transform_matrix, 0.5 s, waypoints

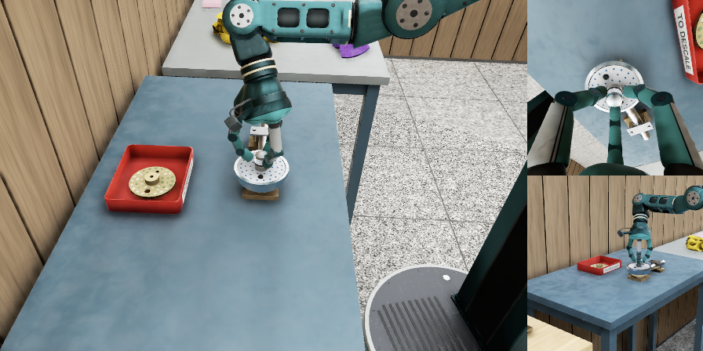R 583 -78 86, 0 0 -100, 30 -95 0, 28, tips 0 -23 153, 20 11 153, -19 11 153. Base. Camera 719 576 606, -16 -74 -65, -98 19 2
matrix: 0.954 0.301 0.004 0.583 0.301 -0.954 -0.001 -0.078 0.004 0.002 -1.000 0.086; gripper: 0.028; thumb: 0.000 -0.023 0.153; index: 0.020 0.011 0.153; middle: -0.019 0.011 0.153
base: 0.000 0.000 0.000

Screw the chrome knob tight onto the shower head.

matrix: 0.980 0.199 -0.004 0.583 0.199 -0.980 -0.001 -0.078 -0.004 0.000 -1.000 0.085; gripper: 0.007; thumb: 0.000 -0.012 0.148; index: 0.006 0.004 0.147; middle: -0.006 0.003 0.147
